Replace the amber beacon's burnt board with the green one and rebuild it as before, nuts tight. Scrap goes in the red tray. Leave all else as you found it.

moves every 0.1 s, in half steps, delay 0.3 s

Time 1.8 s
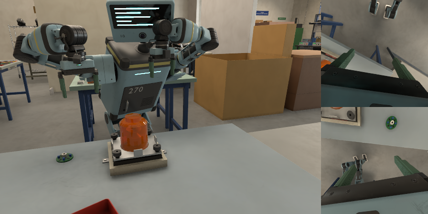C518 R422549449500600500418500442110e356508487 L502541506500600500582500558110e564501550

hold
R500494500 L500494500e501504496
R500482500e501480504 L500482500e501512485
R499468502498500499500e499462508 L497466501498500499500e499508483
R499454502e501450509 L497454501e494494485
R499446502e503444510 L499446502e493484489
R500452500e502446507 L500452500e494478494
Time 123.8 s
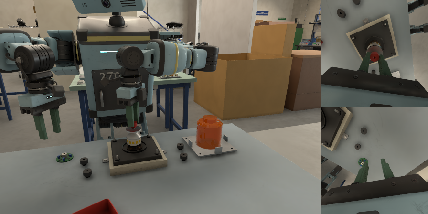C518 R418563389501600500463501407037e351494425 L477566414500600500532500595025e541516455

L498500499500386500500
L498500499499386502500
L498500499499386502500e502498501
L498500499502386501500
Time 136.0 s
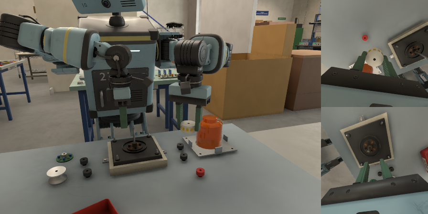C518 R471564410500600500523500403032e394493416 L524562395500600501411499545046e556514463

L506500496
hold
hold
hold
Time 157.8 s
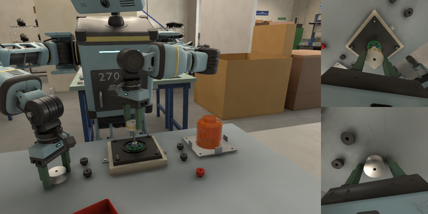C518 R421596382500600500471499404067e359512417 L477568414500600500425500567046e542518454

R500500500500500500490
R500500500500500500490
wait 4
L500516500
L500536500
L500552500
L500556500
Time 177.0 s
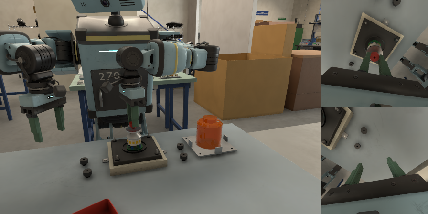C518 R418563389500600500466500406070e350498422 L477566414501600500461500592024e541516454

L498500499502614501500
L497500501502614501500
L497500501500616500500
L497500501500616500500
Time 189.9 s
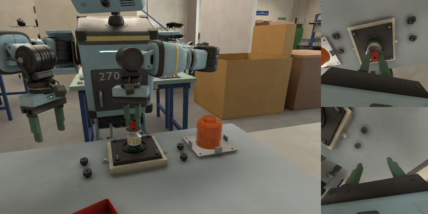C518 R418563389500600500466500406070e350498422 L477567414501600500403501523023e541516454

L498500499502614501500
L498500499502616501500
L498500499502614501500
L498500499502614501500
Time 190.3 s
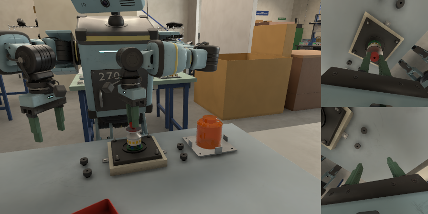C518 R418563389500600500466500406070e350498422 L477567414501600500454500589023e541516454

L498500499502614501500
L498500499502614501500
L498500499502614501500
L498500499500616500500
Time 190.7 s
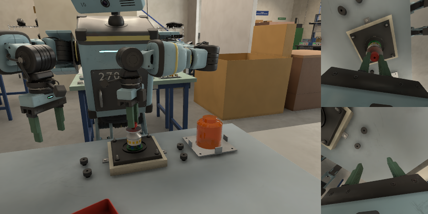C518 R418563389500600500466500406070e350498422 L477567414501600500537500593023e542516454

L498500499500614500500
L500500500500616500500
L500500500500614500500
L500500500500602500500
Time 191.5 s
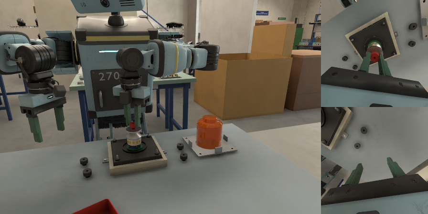C518 R418563389500600500466500406070e350498422 L477567414500600500589500454023e542515454

hold
L500500500500500500510
hold
hold
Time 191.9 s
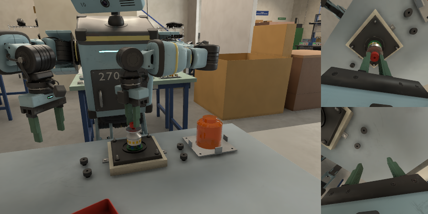C518 R418563389500600500466500406070e350498422 L477567414500600500576500435023e542515454

hold
L500500500500488500500
L500500500500460500500e500492500
L500500500500430500500
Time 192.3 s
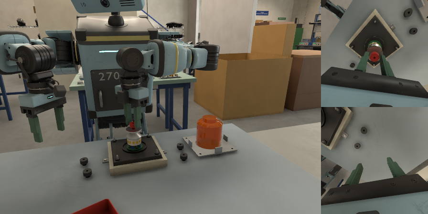C518 R418563389500600500466500406070e350498422 L477567414500600500576500435033e542515454

L500498500500406500500
L500500500500390500500
L500500500500386500500
L500502500500384500500
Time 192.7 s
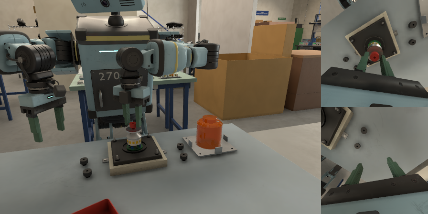C518 R418563389500600500466500406070e350498423 L477567414500600500594500467033e542514454

L500500500500384500500
L500500500500386500500
L500500500500386500500
L500500500500386500500
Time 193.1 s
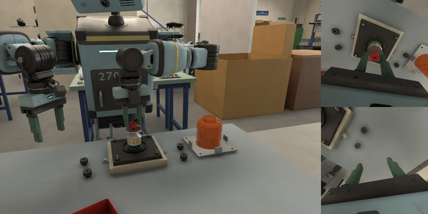C518 R418563389500600500466500406070e350498422 L477567414501600500587499549033e542515454

L500500500500386500500
L500500500500386500500
L500500500500386500500e502496501
L500500500500386500500
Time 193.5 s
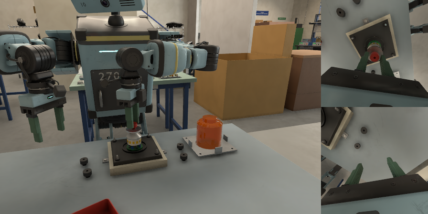C518 R418563389500600500466500406070e350498422 L477567414501600501531499595033e541516454

L500500500500386500500
L500500500500386500500
L500500500500386500500
L500500500500384500500
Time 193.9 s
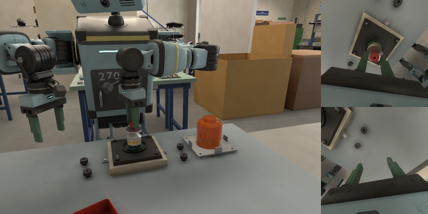C518 R418563389500600500466500406070e350498422 L477567414500600501440500580033e542515454

L500500500501386498500
L500500500501386498500
L500500500500386500500
L500500500500386500500
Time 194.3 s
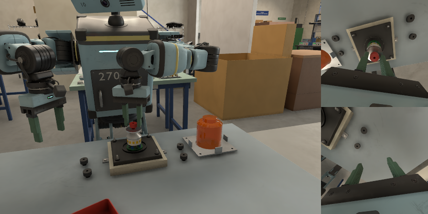C518 R418563389500600500466500406070e350498422 L477567414500600500400500507033e542516454

L500500500500386500500
L497500501500386500500
L499500502500390500500
L500500500500404500500e500496500
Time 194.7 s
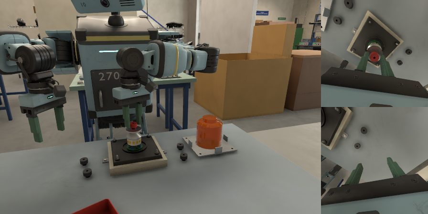C518 R418563389500600500466500406070e350498422 L477567413500600500429500429033e542517454

L501500498500428500467
L501500498500462500500
hold
L500500500
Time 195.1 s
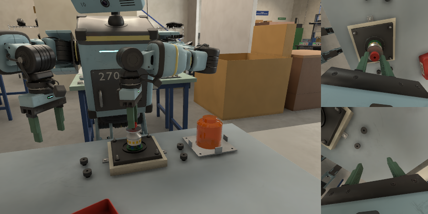C518 R418563389500600500466500406070e350498423 L477567414500600500497500400033e542518454

L500500500500510500500
L500500500500538500500
L500500500500568500500
L500500500500592500500
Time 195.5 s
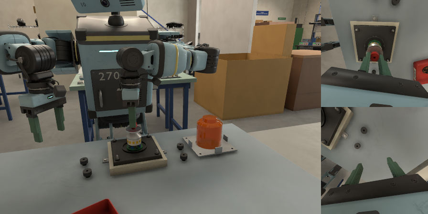C518 R418563389500600500466500406070e350498422 L477567414500600500507500400023e542518454

L500500500500606500500
L500500500500612500500
L500500500500614500500
L500500500500616500500
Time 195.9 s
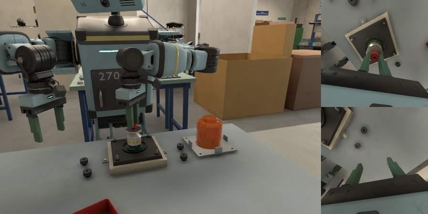C518 R418563389500600500466500406070e350498422 L477567414500600500453500412023e542517454

L500500500500616500500
L498500499500614500500
L498500499500614500500
L498500499500616500500
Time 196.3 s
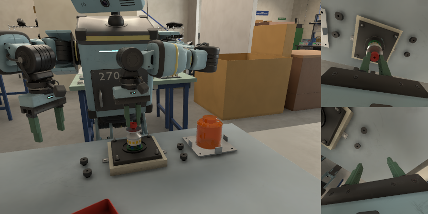C518 R418563389500600500466500406070e350498422 L477567414500600501403500477023e542517454

L498500499500614500500
L498500499499616502500
L498500499499616502500
L498500499500614500500
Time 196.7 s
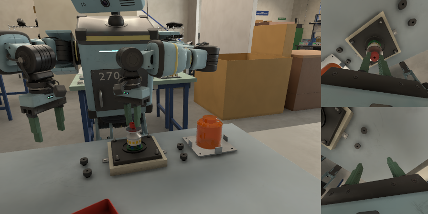C518 R418563389500600500466500406070e350498422 L477567414501600500419500558023e541516454

L498500499500614500500
L498500499500616500500
L498500499500616500500
L498500499502614501500
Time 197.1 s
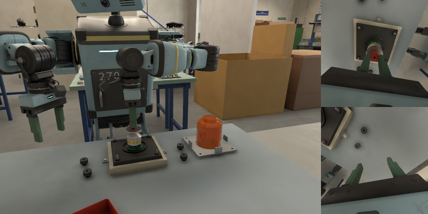C518 R418563389500600500466500406070e350498422 L477567414501600500490500599023e542516454

L498500499502616501500
L497500501500618500500
L497500501500618500500
L497500501500614500500
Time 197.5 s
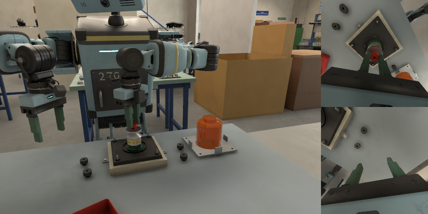C518 R418563389500600500466500406070e350498422 L477567414500600500568499573023e542515454

L500500500500600500500
L498500499500578500500
L498500499500544500500
hold
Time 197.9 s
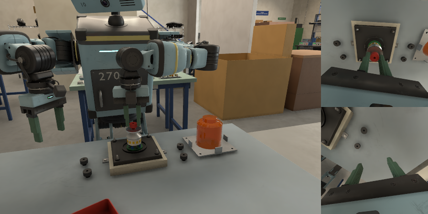C518 R418563389500600500466500406070e350498422 L477567414501600500600499501026e542515454

hold
hold
hold
L498500499500500500512
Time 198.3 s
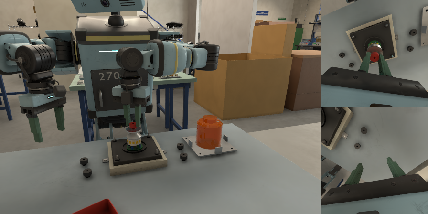C518 R418563389500600500466500406070e350498422 L477567414501600500597499475024e541515454

hold
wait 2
L502496501500496500500
L502480501500482500500
L508464503500460500500
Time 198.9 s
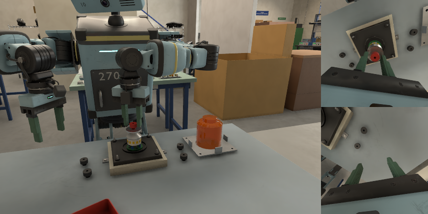C518 R418563389500600500466500406070e350498423 L477567414501600500597499474036e541515454

L525454506500430500500e524470510
L551456513500408500540
L581474521500396500540
L604496529500392500536
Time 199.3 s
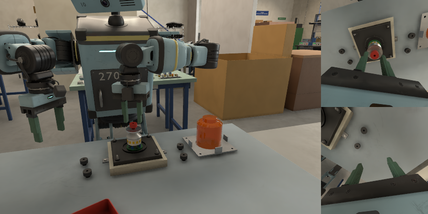C518 R418563389500600500466500406070e350498423 L477563414501600500599499489036e542513454

L612506532502392501500
L612506530502394501500
L612506530500392500500
L611506529500392500500e575498578
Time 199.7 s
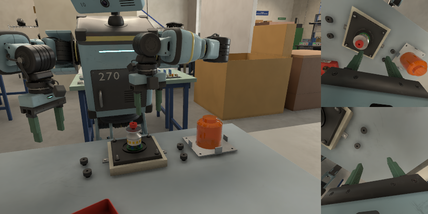C518 R418563389500600500466500406070e350498422 L493557418501600500581500559070e556510462

L611506529500392500500e566496579
L612506530500392500500e559500581
L608506530500396500500e548502577
L599504527502404501500
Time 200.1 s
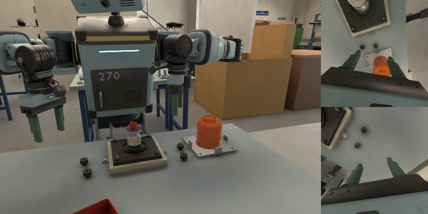C518 R418563389500600500466500406070e350498422 L517558425500600500514500599077e573511478

L569502519500430500500
L543504510501458498500
L518500504501482498500
hold
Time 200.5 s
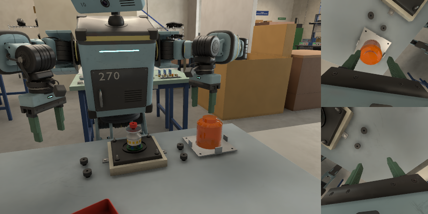C518 R418563389500600500466500406070e350498423 L540559432499600500441500581077e584511495

L500500500
L500500500500500500500
hold
hold
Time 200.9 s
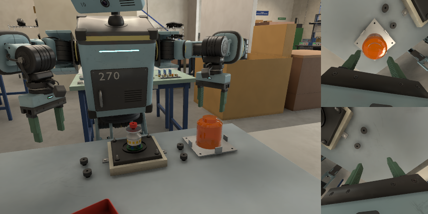C518 R418563389500600500466500406070e350498422 L546560434500600500426500567077e586511499

L500510500
L498524499
L500538500500498500500
L500544500
L500538500
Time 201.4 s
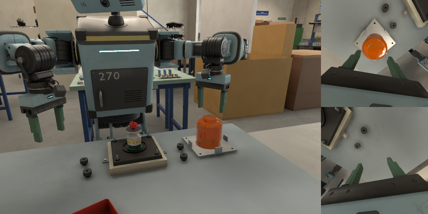C518 R418563389500600500466500406070e350498422 L546561434500600500426500567077e586511499

L500526500
L500512500
hold
hold
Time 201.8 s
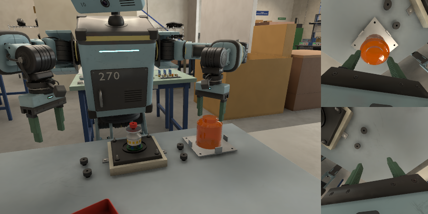C518 R418563389500600500466500406070e350498422 L546569434500600500425500566077e586515499

L500500500500500500460
L500500500500500500460
L500500500500500500460
L500500500500500500460
L500500500500500500490
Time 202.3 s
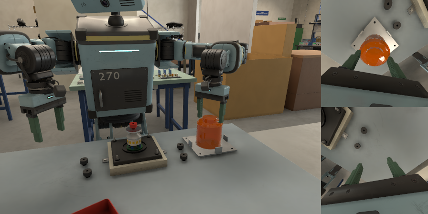C518 R418563389500600500466500406070e350498422 L546570434500600500425500566072e586515500

L500500500500500500490
L500500500500500500490
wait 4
L500480500
L494460498
L470436490
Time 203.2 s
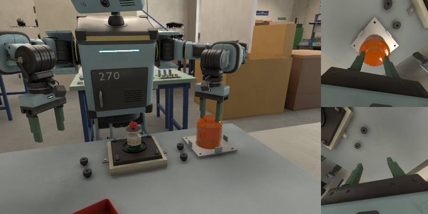C518 R418563389500600500466500406070e350498422 L546570434500600500425500566052e586516500

L444424485e481464458
L417426478500502500500e465462435
L400438472e455468426
L394444470e446470423
